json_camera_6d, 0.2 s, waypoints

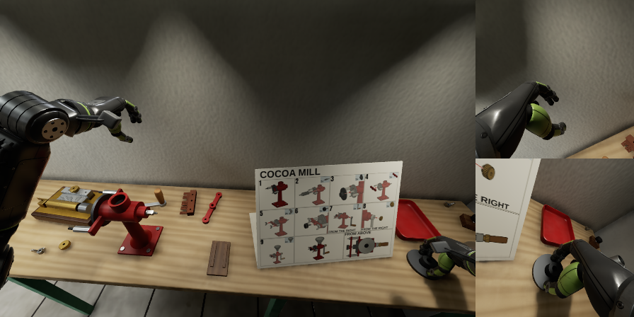R 559 303 546, -1 77 64, 47 -56 68, 45, tips 15 17 124, 24 76 125, 7 77 125, -9 40 66, -21 39 59. L -291 -82 513, 4 39 92, -7 92 -39, 46, tips 15 -16 125, 24 -78 125, 7 -77 125, -10 -40 66, -21 -39 60. Base. Head 4 40. Camera 606, 0 -77 -64
{"right": {"position": [0.559, 0.303, 0.546], "rotation": [-0.880, -0.311, 0.358, 0.475, -0.560, 0.679], "gripper": 0.045, "thumb": [0.015, 0.017, 0.124], "index": [0.024, 0.076, 0.125], "middle": [0.007, 0.077, 0.125], "ring": [-0.009, 0.040, 0.066], "little": [-0.021, 0.039, 0.059]}, "left": {"position": [-0.291, -0.082, 0.513], "rotation": [0.997, 0.045, -0.062, -0.066, 0.918, -0.392], "gripper": 0.046, "thumb": [0.015, -0.016, 0.125], "index": [0.024, -0.078, 0.125], "middle": [0.007, -0.077, 0.125], "ring": [-0.010, -0.040, 0.066], "little": [-0.021, -0.039, 0.060]}, "base": [0.000, 0.000, 0.000], "head": [0.074, 0.690]}

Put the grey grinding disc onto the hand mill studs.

{"right": {"position": [0.559, 0.304, 0.547], "rotation": [-0.880, -0.312, 0.359, 0.475, -0.561, 0.678], "gripper": 0.045, "thumb": [0.015, 0.017, 0.124], "index": [0.024, 0.077, 0.125], "middle": [0.007, 0.077, 0.125], "ring": [-0.009, 0.040, 0.066], "little": [-0.021, 0.039, 0.059]}, "left": {"position": [-0.291, -0.082, 0.513], "rotation": [0.997, 0.045, -0.062, -0.066, 0.918, -0.392], "gripper": 0.046, "thumb": [0.015, -0.016, 0.125], "index": [0.023, -0.078, 0.125], "middle": [0.007, -0.077, 0.125], "ring": [-0.010, -0.040, 0.066], "little": [-0.021, -0.039, 0.060]}, "base": [0.000, 0.000, 0.000], "head": [0.074, 0.690]}
